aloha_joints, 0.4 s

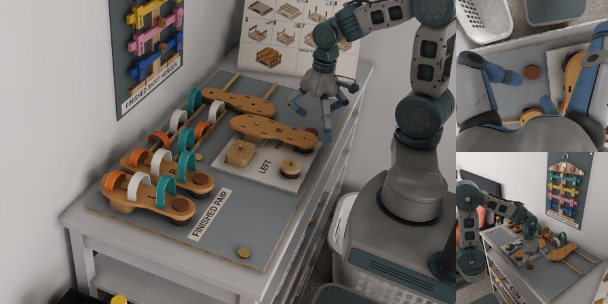R joints 76 -66 1 128 0 51 -48, 383 -210 61, 1 0 -100, 79 61 1, 46, tips 0 -32 128, 123 0 139, 0 33 130, -123 0 139. Torso joints 502. Base. Camera 37 1078 876, 34 -73 -59, -88 -47 6
[1.324, -1.149, 0.019, 2.235, -0.005, 0.882, -0.832, 0.28, 0.000, -0.032, 0.128, 0.123, 0.000, 0.139, 0.000, 0.033, 0.130, -0.123, 0.000, 0.139, 0.502, 0.000, 0.000, 0.000]

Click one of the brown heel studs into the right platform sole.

[1.319, -1.139, 0.095, 2.278, -0.004, 0.764, -0.837, 0.29, 0.000, -0.034, 0.129, 0.125, 0.000, 0.138, 0.000, 0.033, 0.128, -0.124, 0.000, 0.137, 0.502, 0.000, 0.000, 0.000]
